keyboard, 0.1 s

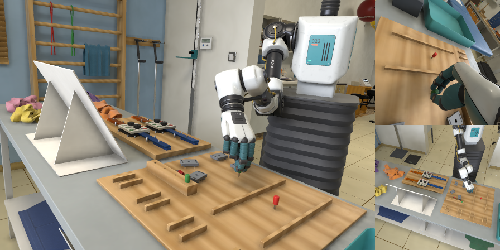R 151 259 652, 0 100 0, 16 0 -99, 3, tips 15 37 124, 24 55 125, 6 55 125, -10 41 58, -21 40 53. Base. Camera 315, 2 24 97, 100 -7 0

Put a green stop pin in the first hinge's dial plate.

> r11 x3 little 0 1 -1
